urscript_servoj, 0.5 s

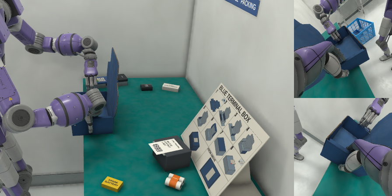R joints 30 27 -31 91 66 -78 -65, 383 -98 851, 0 0 -100, 0 100 0, 22, tips 15 35 124, 21 71 126, 4 72 126, -12 70 122. L joints 31 41 -24 97 80 -83 -65, 389 186 918, 1 -2 -100, -2 100 -2, 34, tips 15 -22 124, 21 -72 126, 4 -72 126, -13 -72 122. Torso joints 530. Base. Camera 337 -1369 1646, 20 87 -45, 98 -19 6
servoj([0.5206, 0.4746, -0.5344, 1.5889, 1.1524, -1.3654, -1.1263]) # right
rq_move(197) # right
set_thumb([0.015, 0.035, 0.124]) # right
set_index([0.021, 0.071, 0.126]) # right
set_middle([0.004, 0.072, 0.126]) # right
set_ring([-0.012, 0.070, 0.122]) # right
servoj([0.5428, 0.7105, -0.4251, 1.6855, 1.3917, -1.4408, -1.1417]) # left
rq_move(164) # left
set_thumb([0.015, -0.022, 0.124]) # left
set_index([0.021, -0.072, 0.126]) # left
set_middle([0.004, -0.072, 0.126]) # left
set_ring([-0.013, -0.072, 0.122]) # left
set_torso([0.530])
set_base([0.000, 0.000, 0.0000])

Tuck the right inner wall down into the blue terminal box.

servoj([0.5157, 0.4711, -0.5376, 1.5784, 1.1477, -1.3558, -1.1349]) # right
rq_move(212) # right
set_thumb([0.015, 0.040, 0.124]) # right
set_middle([0.004, 0.071, 0.126]) # right
set_ring([-0.012, 0.069, 0.121]) # right
servoj([0.5427, 0.7110, -0.4246, 1.6852, 1.3908, -1.4407, -1.1410]) # left
rq_move(169) # left
set_index([0.021, -0.071, 0.126]) # left
set_middle([0.005, -0.068, 0.124]) # left
